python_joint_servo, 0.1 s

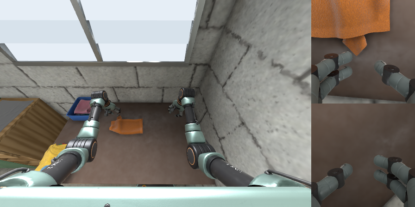R joints 27 -8 79 2 -99 -41, 578 -137 117, 10 17 -98, 70 69 19, 29, tips 0 -24 146, 12 23 147, -12 23 147. L joints 31 13 64 16 -87 -97, 607 328 74, 14 -8 -99, 4 100 -7, 30, tips 0 24 145, 12 -23 147, -12 -23 147. Torso joints 851. Base. Head 0 50. Camera 132 1 768, 64 0 -77, 0 -100 0
right.servo_j([0.467, -0.147, 1.379, 0.036, -1.734, -0.721])
right.gripper.move(0.029)
right.move_thumb(0.000, -0.024, 0.146)
right.move_index(0.012, 0.023, 0.147)
right.move_middle(-0.012, 0.023, 0.147)
left.servo_j([0.537, 0.223, 1.117, 0.282, -1.526, -1.701])
left.gripper.move(0.030)
left.move_thumb(0.000, 0.024, 0.145)
left.move_index(0.012, -0.023, 0.147)
left.move_middle(-0.012, -0.023, 0.147)
torso.move(0.851)
base.move(0.000, 0.000, 0.000)
head.move(0.001, 0.874)

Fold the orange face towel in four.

right.servo_j([0.467, -0.146, 1.377, 0.037, -1.734, -0.721])
right.gripper.move(0.030)
right.move_middle(-0.012, 0.023, 0.146)
left.servo_j([0.564, 0.175, 1.049, 0.197, -1.513, -1.677])
left.gripper.move(0.052)
left.move_thumb(0.000, 0.037, 0.145)
left.move_index(0.012, -0.036, 0.147)
left.move_middle(-0.012, -0.036, 0.147)
head.move(0.001, 0.872)
